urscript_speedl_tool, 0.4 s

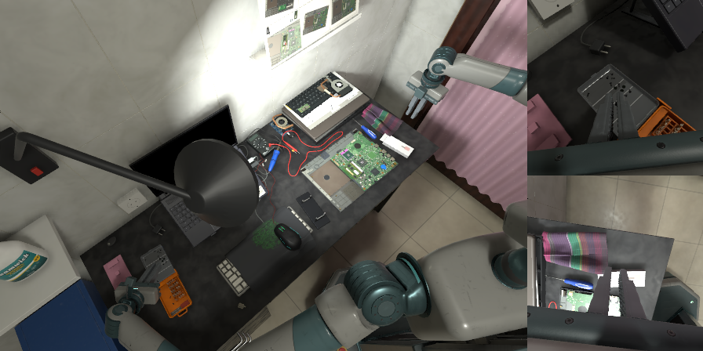R 540 983 790, 0 100 0, 64 0 -77, 13. L -450 1112 226, 3 70 71, 100 0 -4, 8. Base. Camera 1131, -5 88 47, 100 5 0

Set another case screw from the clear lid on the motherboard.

speedl(in_tool([0.000, 0.000, 0.000, 0.00, 0.00, 0.00]), a=5) # right
rq_move(228) # right
speedl(in_tool([0.000, -0.001, 0.000, 0.00, 0.01, 0.00]), a=5) # left
rq_move(243) # left
set_base([0.000, 0.000, 0.000])
